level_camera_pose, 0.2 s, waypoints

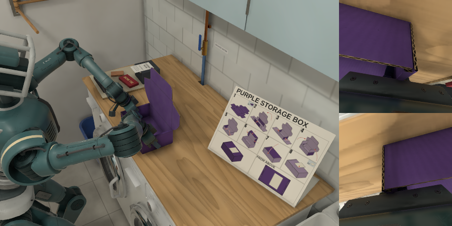R -57 956 1012, 45 86 24, -47 0 88, 10. L -150 957 1217, 44 87 24, -48 0 88, 9. Base. Camera 980, 0 61 79, 100 0 0
R486739503545586524453500588010 L462739554544587524452500588009 B500500500

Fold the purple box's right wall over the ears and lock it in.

R486740503545586524453500588000 L463740554544587524452500588019
